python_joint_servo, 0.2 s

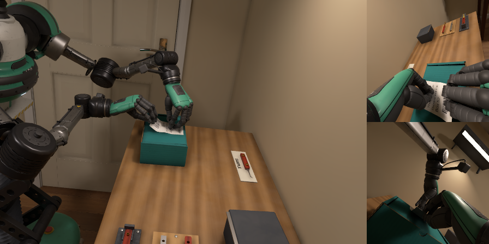R joints 68 31 -93 120 -34 -89 90, 518 1 103, 82 0 -57, 57 6 82, 0, tips 15 42 124, 21 53 125, 4 53 125, -12 49 120, -27 50 110. L joints 64 13 -40 82 52 -84 -5, 584 -2 89, -7 -1 -100, -65 76 4, 0, tips 12 -41 122, 22 -48 125, 4 -49 125, -13 -51 122, -28 -53 110. Torso joints 230. Base. Camera 567 -893 532, 5 90 -43, 99 0 12
right.servo_j([1.180, 0.543, -1.624, 2.100, -0.592, -1.551, 1.571])
right.gripper.move(0.000)
right.move_thumb(0.015, 0.042, 0.124)
right.move_index(0.021, 0.053, 0.125)
right.move_middle(0.004, 0.053, 0.125)
right.move_ring(-0.012, 0.049, 0.120)
right.move_little(-0.027, 0.050, 0.110)
left.servo_j([1.114, 0.233, -0.696, 1.423, 0.916, -1.460, -0.095])
left.gripper.move(0.000)
left.move_thumb(0.012, -0.041, 0.122)
left.move_index(0.022, -0.048, 0.125)
left.move_middle(0.004, -0.049, 0.125)
left.move_ring(-0.013, -0.051, 0.122)
left.move_little(-0.028, -0.053, 0.110)
torso.move(0.230)
base.move(0.000, 0.000, 0.000)

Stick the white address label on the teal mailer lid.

right.servo_j([1.181, 0.542, -1.623, 2.101, -0.590, -1.551, 1.569])
right.move_thumb(0.016, 0.052, 0.121)
right.move_index(0.021, 0.046, 0.122)
right.move_middle(0.004, 0.049, 0.123)
right.move_ring(-0.012, 0.048, 0.121)
left.servo_j([1.110, 0.233, -0.696, 1.420, 0.917, -1.460, -0.096])
left.move_thumb(0.012, -0.042, 0.121)
left.move_index(0.023, -0.050, 0.125)
